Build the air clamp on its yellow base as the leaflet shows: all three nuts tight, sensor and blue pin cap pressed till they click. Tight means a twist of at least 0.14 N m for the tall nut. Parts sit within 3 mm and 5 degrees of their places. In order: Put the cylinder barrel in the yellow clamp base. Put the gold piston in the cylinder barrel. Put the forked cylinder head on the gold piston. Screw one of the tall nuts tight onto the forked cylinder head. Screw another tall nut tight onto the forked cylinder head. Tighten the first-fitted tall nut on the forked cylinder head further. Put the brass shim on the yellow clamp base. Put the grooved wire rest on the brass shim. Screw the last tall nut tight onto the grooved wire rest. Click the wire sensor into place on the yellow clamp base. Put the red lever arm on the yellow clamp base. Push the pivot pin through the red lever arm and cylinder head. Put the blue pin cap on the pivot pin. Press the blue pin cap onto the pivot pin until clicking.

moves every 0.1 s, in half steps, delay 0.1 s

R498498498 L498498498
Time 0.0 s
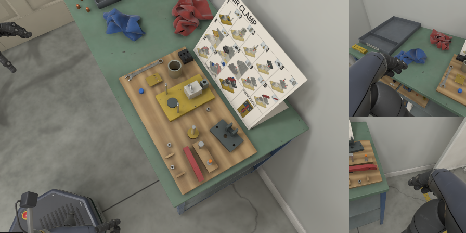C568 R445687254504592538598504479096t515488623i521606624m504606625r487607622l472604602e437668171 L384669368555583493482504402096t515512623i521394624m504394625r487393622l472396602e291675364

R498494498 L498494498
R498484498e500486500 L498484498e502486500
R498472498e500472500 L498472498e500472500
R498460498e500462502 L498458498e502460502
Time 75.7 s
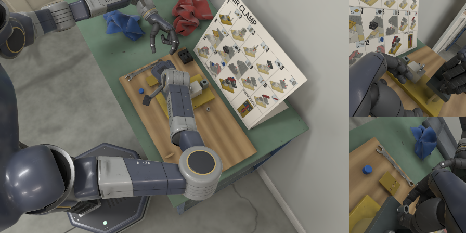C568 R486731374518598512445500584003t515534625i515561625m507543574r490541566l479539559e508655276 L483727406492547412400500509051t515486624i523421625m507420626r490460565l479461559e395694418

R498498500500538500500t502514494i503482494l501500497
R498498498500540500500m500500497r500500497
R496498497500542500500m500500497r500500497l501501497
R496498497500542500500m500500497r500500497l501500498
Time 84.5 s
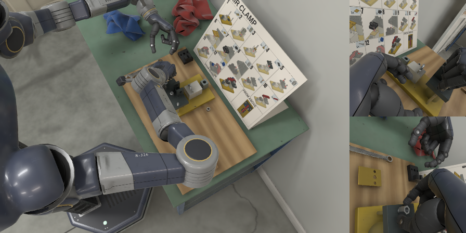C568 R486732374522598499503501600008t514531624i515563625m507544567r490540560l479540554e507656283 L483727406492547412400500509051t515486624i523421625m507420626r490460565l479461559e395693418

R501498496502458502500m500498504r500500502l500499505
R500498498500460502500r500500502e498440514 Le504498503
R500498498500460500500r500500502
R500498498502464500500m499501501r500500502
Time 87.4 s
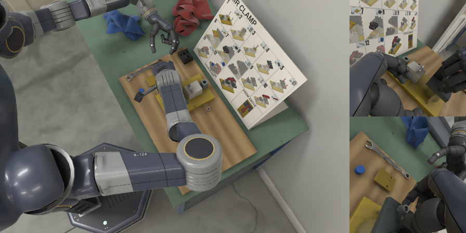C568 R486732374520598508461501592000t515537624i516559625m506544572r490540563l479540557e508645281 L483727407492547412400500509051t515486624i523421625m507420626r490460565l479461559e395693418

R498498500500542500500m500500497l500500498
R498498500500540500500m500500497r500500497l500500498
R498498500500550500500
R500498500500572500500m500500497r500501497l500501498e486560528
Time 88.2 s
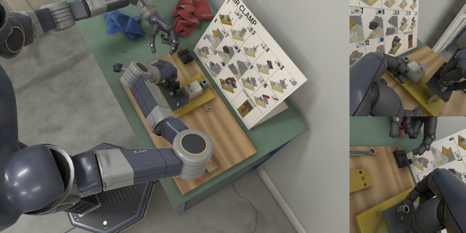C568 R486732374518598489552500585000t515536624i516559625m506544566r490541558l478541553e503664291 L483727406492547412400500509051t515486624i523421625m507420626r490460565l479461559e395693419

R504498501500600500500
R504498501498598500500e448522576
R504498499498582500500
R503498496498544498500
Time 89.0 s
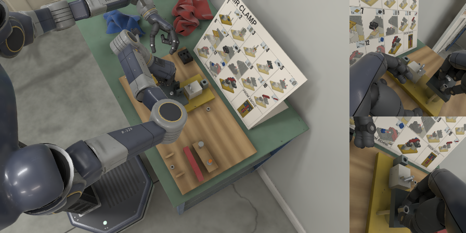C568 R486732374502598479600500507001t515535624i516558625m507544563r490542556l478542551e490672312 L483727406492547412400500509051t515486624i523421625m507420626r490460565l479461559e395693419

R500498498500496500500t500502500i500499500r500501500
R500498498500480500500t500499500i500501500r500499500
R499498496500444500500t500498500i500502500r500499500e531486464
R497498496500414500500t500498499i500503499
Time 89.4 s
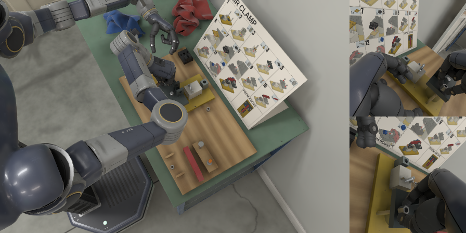C568 R486732374503598479599500513003t515534625i516559625m507544563r490542556l478542551e491671311 L483727407492546412400500509051t515486624i523421625m507420626r490460565l479461559e395693419

R497500494500404500500e552474424
R495500493502402500500i500501500
R495500493502402502500e543464415
R495498493500400502500t500499500m500500502r500500501l500499501
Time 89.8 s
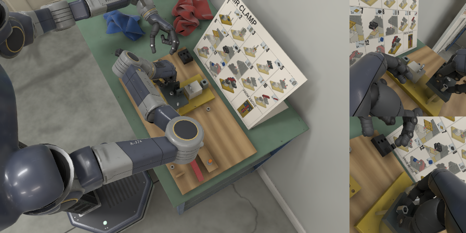C568 R486732374516598486568499573007t515532624i516562624m506544563r490541556l478542551e501666296 L483727406492546412400500509051t515486624i523421625m507420626r490460565l479461559e395693418

R495498493500400502500i499500500m500498504r500499502e529446429
R497500494502410502500i499501500m500499507r500499506l501498505
R499498496502434502500m500501505r500499505
R499498496502452502500m500501504e504446499
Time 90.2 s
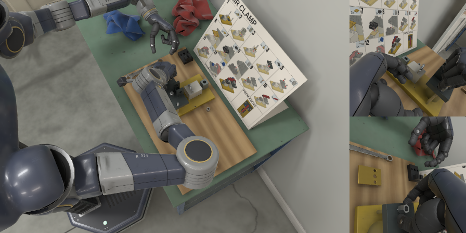C568 R486732374522598499502501600007t515531624i515563625m507542567r490540559l478540553e507655281 L483727406492546412400500509051t515486624i523421625m507420626r490460565l479461559e395693418

R499498496502458502500m500500502r500500502l500500502
R499498496502460500500m500500502r500500502l500500502
R500498498500464500500m500500502e496466512 Le504500501
R502498498500466500500e504518488
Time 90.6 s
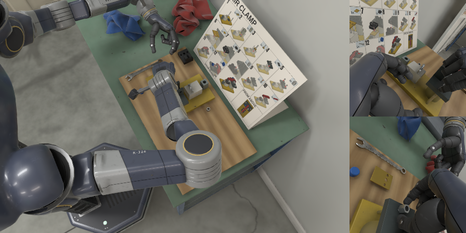C568 R486732374520598507468500595008t515531624i515563625m507543571r490540563l478540557e508643282 L483727406492547412400500509051t515486624i523421625m507420626r490460565l479461559e395693418

R499498496500464500500m500500502r500500501l500500501
R497498496500462500500r500500502e500584466
R499500496500464500500m499500502e495586473
R499500496500466502500i500500501l501500501e490576481
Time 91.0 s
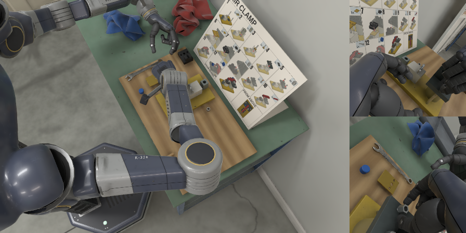C568 R486731374518598512444500583008t515531624i515563625m507543573r490540565l478539558e508652277 L483727406492547412400500509051t515486624i523421625m507420626r490460565l479461559e395693418

R498498498502478500500
R498498498500492500500
R498498498500498500500i500500499
hold
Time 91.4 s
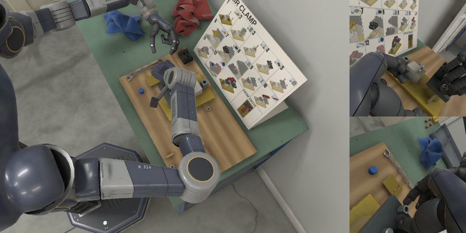C568 R486732374515598515431500572008t515531624i515564626m506543574r490540566l479539559e507661275 L483727406492547412400500509051t515486624i523421625m507420626r490460565l479461559e395693419

hold
R500500498500502500500t500502500i500497500
R498500498500504500500t500503501
hold
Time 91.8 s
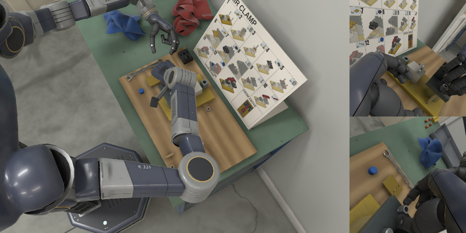C568 R486732374515598515431499573006t515531624i516562625m506543574r490540566l479539559e507662275 L483727406492547412400500509051t515486624i523421625m507420626r490460565l479461559e395693419

R498498498500504498500t500504500i500496500
R500498498500516498500t500506500i500496500e505470507
R498498498500532500500i500501500
R498500498500538500500t501503499i501496499
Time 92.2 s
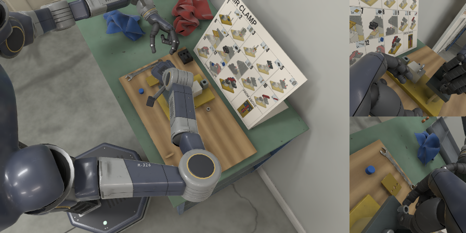C568 R486732374517598513439500579002t515535625i515560626m506543574r490540566l479539559e507658275 L483727406492547412400500509051t515486624i523421625m507420626r490460565l479461559e395693419

R498500500500538500500t501508497i502489497m500500498r500500498l500500499e502434531
R498500500500540500500t502513494i502483494m501500497r500500497l500500497
R496500497500540500500t502515495i502483494
R496498497500540500500t502516495i503483494m500500497r500500497
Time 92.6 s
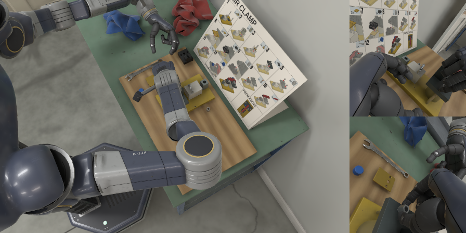C568 R486732374520598508464500593000t515536624i516559626m506543572r490540564l479540557e508645281 L483727406492546412400500509051t515486624i523421625m507420626r490460565l479461559e395693418

R496498497500540500500m500500497r500500497l501501498
R498498498502542500500m500500497l501501498
R498500498500552500500m500500497r500500497l501501498e495552505
R498500500500574500500m500500497l500500498
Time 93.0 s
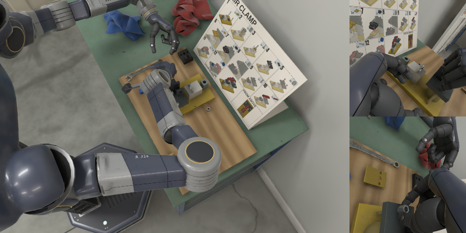C568 R486732374521598501496500600000t514537624i517559626m507544569r490540561l479540555e508652280 L483727406492547412400500509051t515486624i523421625m507420626r490460565l479461559e395693419

R500500502500592500500m500500497r500501497l500500498e476558557
R502498502500598500500
R502500502500598500500t504516494m500500497r500501498l500501498e461540586
R502500500498600498500
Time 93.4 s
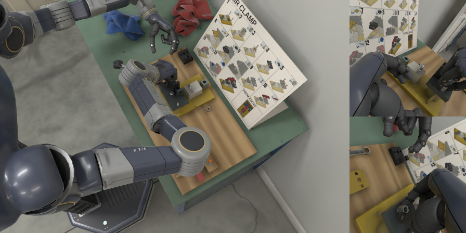C568 R486732374517598488560500580000t514536625i517558626m507544565r490541558l479541553e503664290 L483727406492547412400500509051t515486624i523421625m507420626r490460565l479461559e395693419

R502500500498600500500e448530586
R502500500498600500500i501486494m500501499r500501499
R502498498498584500500
R501500496498544500500
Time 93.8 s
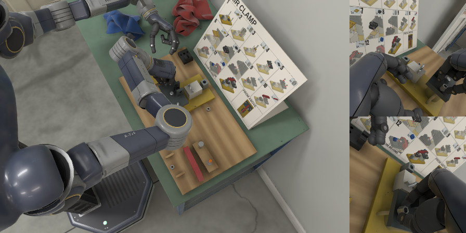C568 R486732374504598479598500519001t514535625i516557625m507544563r490541557l478541551e493671308 L483727406492546412400500509051t515486624i523421625m507420626r490460565l479461559e395693419

Rr499502499
R499498496500502500500
hold
hold
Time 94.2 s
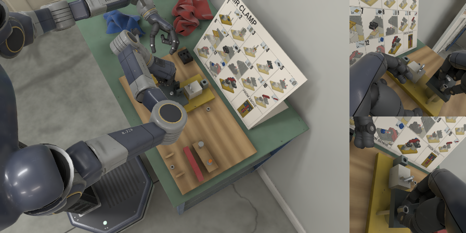C568 R486732374502598479600499507001t515535625i516558625m507545563r490543556l478541551e490672312 L483727406492547412400500509051t515486624i523421625m507420626r490460565l479461559e395693419

Rt502511497i501491497
R498498498500490500500t500502500i500498500e506490497
R498498498500456500500t500499500i500501500e526484473
R499498496500420500500t500497500i500502500
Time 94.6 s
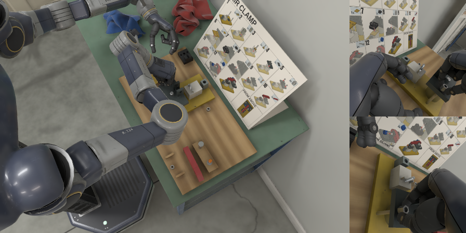C568 R486732374504598479599499515003t515534625i516559626m507545563r490543556l478542551e490671312 L483727407492546412400500509051t515486624i523421625m507420626r490460565l479461559e395693419

R497500494500406500500t500497499i500503499e552476428
R497500494500402502500t500497500i500504500
R497498494500402502500t500498500e545468415
R495498493502402500500t500498500i500501500m500500502r500499502l500499502e539460416
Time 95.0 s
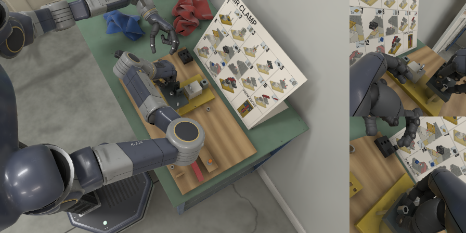C568 R486732374516598486565500576008t515531625i516562625m507545563r490543556l478541551e500667297 L483727406492546412400500509051t515486624i523421625m507420626r490460565l479461559e395693419

R495500493502402500500t500499500i499500500m500500504r500498504
R497500494500406502500i499500500m500499504r501496505l501498505e524442439
R499498494500426502500t500501500m500499507r500499506l500499503
R501496496502448502500r500500504
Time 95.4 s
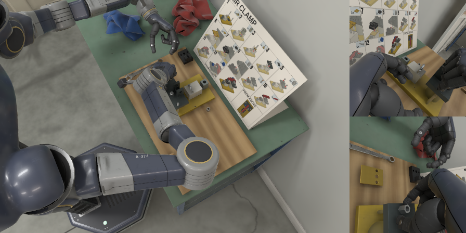C568 R486732374522598499499501600010t515529625i515563625m507544567r490540560l478540555e507656282 L483727406492547412400500509051t515486624i523421625m507420626r490460565l479461559e395693419

R500498498502458502500m500500505r500501503l500500502e504442503
R501498496502462502500r500500502
R501498496500462500500m499500502
R500498498500462500500r500500501l501500502e501500496 Le504498503
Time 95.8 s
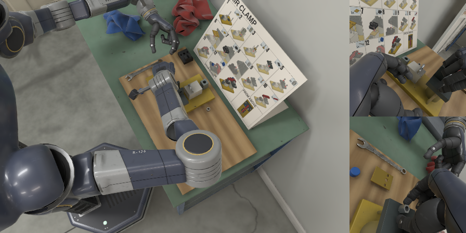C568 R486732373520598507467500594008t515530625i515563626m507543572r490541564l478539557e508644281 L483727406492546412400500509051t515486624i523421625m507420626r490460565l479461559e395693418

R500498498502464500500r500500501e506554469
R499500496500464500500m500500501e503584462 Le504502499
R499498496500464500500l500500501e496588467
R499498496500464500500r500500501e490578483
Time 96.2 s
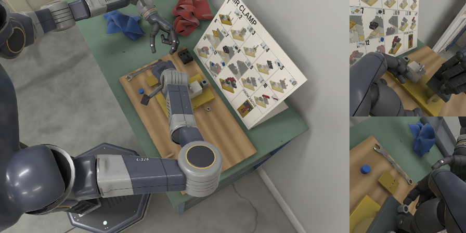C568 R486731374518598512443500582008t515530625i515563626m506543573r490541565l479539559e508651278 L483727406492546412400500509051t515486624i523421625m507420626r490460565l479461559e394694419

R499500496500474500500
R498500498500488500500
hold
hold
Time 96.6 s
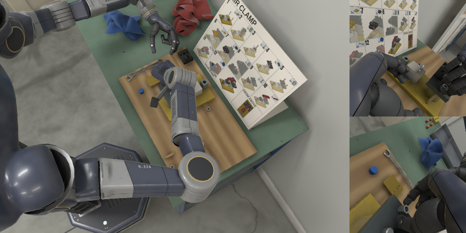C568 R486732374515598515430500572008t515530625i515563626m506543574r490541566l479539559e507661275 L483727406492546412400500509051t515486624i523421625m507420626r490460565l479461559e395693418

R498498498500502500500t500503500i500498500
R499498496500504500500t500506500i501495500
Ri501495500
R500498498500504500500t500506500i501494500
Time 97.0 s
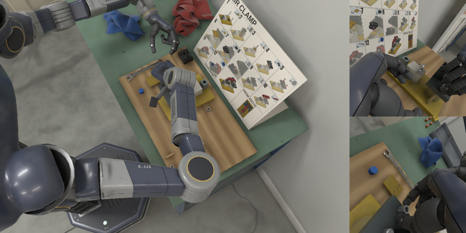C568 R486732374515598514432500573004t515534625i516561626m506543574r490541566l479539559e507661275 L483727406492547412400500509051t515486624i523421625m507420626r490460565l479461559e395693418

R500500500500518500500t500506500i500499500e505472507
R498500498500532498500t500506498i501493498r500500499
R498500498500538498500t501511495i502487495m500500497r500500497l500500498
R498500500500540500500t502515494i503481493l501500497e503434527
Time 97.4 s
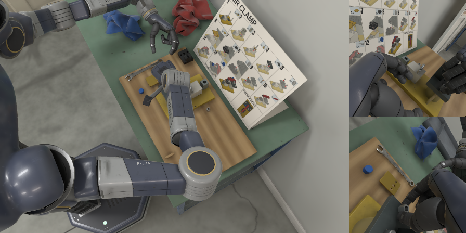C568 R486732374518598512445500583000t515537625i516561626m506543574r490541566l479539559e508655276 L483727406492547412400500509051t515486624i523421625m507420626r490460565l479461559e395693418

R498498500500540500500t502515494m500500497r500500497
R498498498500538500500i502484494m500500497r500500497l501501497
R496498497502540502500m500500497r500500497
R496498497502542500500m500500497r500500497l500500498
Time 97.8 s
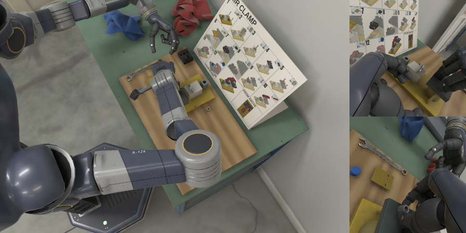C568 R486732374521598506471500596000t515536624i516559626m506544570r490541562l479540556e508644281 L483727407492546412400500509051t515486624i523421625m507420626r490460565l479461559e394694419

R498498498500542500500m500500497r500500497l500500498
R500498500500550500500
R500498502500572498500m500500497r500501497l500501498e486558528
R500498502500590498500
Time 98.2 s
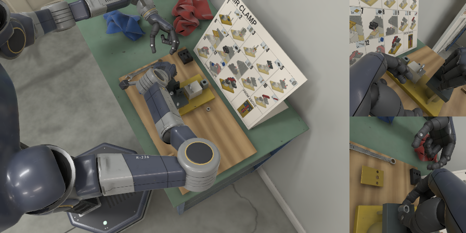C568 R486732374521598498509500600000t515537624i516559626m506544567r490540559l479540553e507655281 L483727406492547412400500509051t515486624i523421625m507420626r490460565l479461559e394694419

R502498502500598500500m500500497l500501498e468550574
R502498502500600500500
R502498500500600498500m500501498r499501499l500501499e456530587
R504498501498598498500
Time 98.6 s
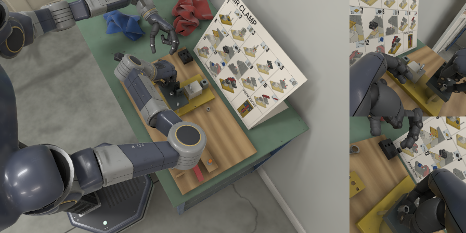C568 R486732374514598485574500567000t515536624i516558625m506544564r490541557l478541551e501667295 L483727406492546412400500509051t515486624i523421625m507420626r490460565l479461559e395693418

R504498501498598500500e446522578
R502498498498584500500
R501498496498544498500
R501498496500512500500
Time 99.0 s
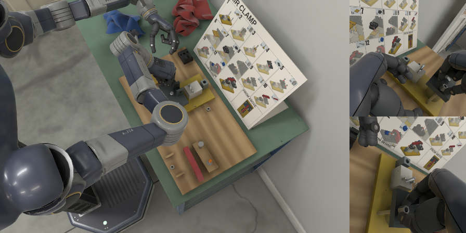C568 R486732374502598479600500508001t515535624i516558625m506545563r490542556l478542551e490672311 L483727407492546412400500509051t515486624i523421625m507420626r490460565l479461559e395693418

hold
hold
R500498498500498498500t501510497i501491497
R498498498500490500500t500502500i500498500
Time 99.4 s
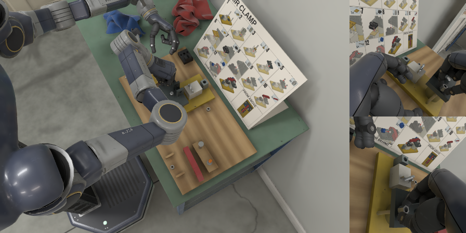C568 R486732374501598479600500507001t515535624i516558625m506545563r490542556l478542551e490672312 L483727406492547412400500509051t515486624i523421625m507420626r490460565l479461559e395693418

R498498498500456500500t500499500i500501500e526488473
R499498496500420500500t500497500i500502500
R497498494500404500500t500497499i500503499e551474430
R495498493500402500500t499498500i499504500
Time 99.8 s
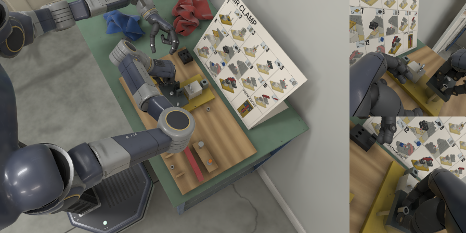C568 R486732374510598481588500547006t515532625i516560626m506545563r490542556l478542551e495670306 L483727406492546412400500509051t515486624i523421625m507420626r490460565l479461559e395693418

R495498493500402500500t499498500e545468415
R495500493502402502500m500500502r500499502l500499501e539460416
R497500494502402502500t500499500m500499505r500500504l501498503
R497498494500406502500m500499504r500499503l501498506e524442441
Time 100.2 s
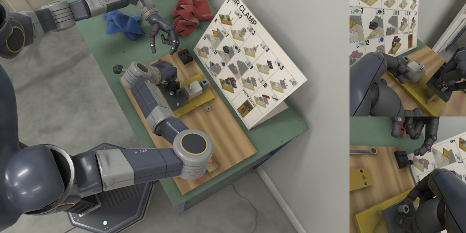C568 R486732374521598493533500594009t514530625i515563626m506545564r490541557l478541552e504662288 L483727406492546412400500509051t515486624i523421625m507420626r490460565l479461559e395693418

R497498496502426502500m500499507r500499506l500500504
R500498498502448502500m500500504l500499502
R500498498502456502500m500501504r500499505l500500502e503440506
R499498496502458502500m500500502r500500502
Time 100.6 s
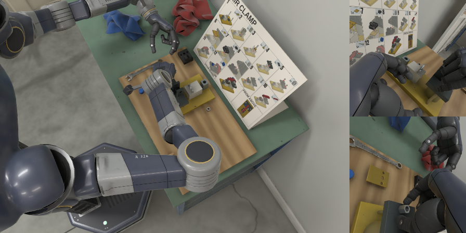C568 R486732374521598503481501598009t515530625i515564626m507543570r490540563l478540556e508651280 L483727406492547412400500509051t515486624i523421625m507420626r490460565l479461559e395693418

R501498496500462500500m500500502r500500502
R502498498500464500500m500500502l500500502e503508492
R500498498500464500500m500500502e504562470
R497498496502464500500e501582464 Le504500499
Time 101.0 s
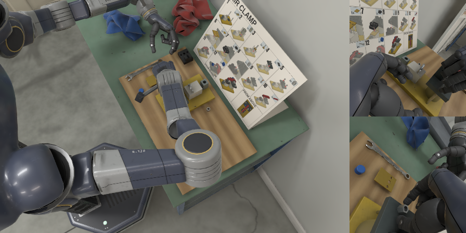C568 R486732374519598509454500589009t515530625i515564626m507544573r490540566l478540559e508643281 L483727407492546412400500509051t515486624i523421625m507420626r490460565l479461559e395693418

R499500494502462500500l501499501e495582473
R499498496500464500500e492572487
R498496498500476500500
R498500498500490500500
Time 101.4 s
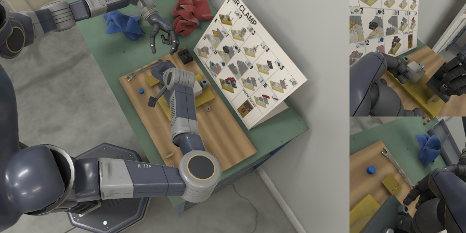C568 R486732374515598515432500574009t515530625i515564626m507543574r490540566l479539560e507659275 L484727406492547412400500509051t515486624i523421625m507420626r490460565l479461559e395693418

hold
hold
R498498498500502500500t500503500i500497500
R498498498500504500500t501506500i501494500
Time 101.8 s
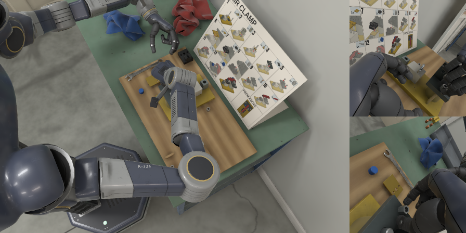C568 R486732374515598515431500572009t515530625i515564626m507543574r490540566l479539560e507661275 L483727406492547412400500509051t515486624i523421625m507420626r490460565l479461559e395693418

Ri501494500
R498500498500504498500t500505500i501494500
R498500498500518498500t500501499i500497499e504478503
R498500498500532500500t500507498i501492497m500500499r500500499l500500499
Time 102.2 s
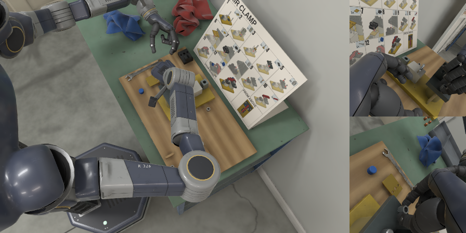C568 R486732374516598514434500575002t515534625i516559626m507543574r490540566l479539560e507660275 L483727406492547412400500509051t515486624i523421625m507420626r490460565l479461559e395693418

R500500498500538500500t501513496i502486495m500500497r500500497l501500497e506444515
R500500498500540500500t502516495i503483494e504426531
R498498498500540500500i503483494m500500497r500500497 Le504498501
R498498498500540500500m500500497r500500497l501500497e498480518 Le506492499
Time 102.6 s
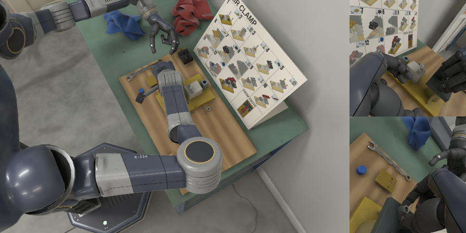C568 R486732374520598509458500591000t515536624i516559626m507544571r490540563l479539557e508648279 L483728406492547412400500509051t515486624i523421625m507420626r490460565l479461559e395694418

R498500498500542500500m500500497
R498500498500542500500m500500497r500500497
R498498498502542500500m500500497r500501497l500500498
R500500500500556500500e492554511
